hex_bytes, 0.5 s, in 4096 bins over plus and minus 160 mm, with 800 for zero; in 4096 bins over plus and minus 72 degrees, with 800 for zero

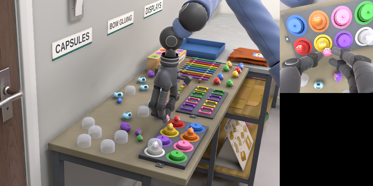R 113 587 1276, -1 100 0, -58 -1 -81, 16, tips 0 -19 176, 15 22 179, -15 17 177. Base. Camera 1452, 2 37 93, 100 -5 0

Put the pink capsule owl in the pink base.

C329F28048058026CEFD1800800800800800800800800800800800800
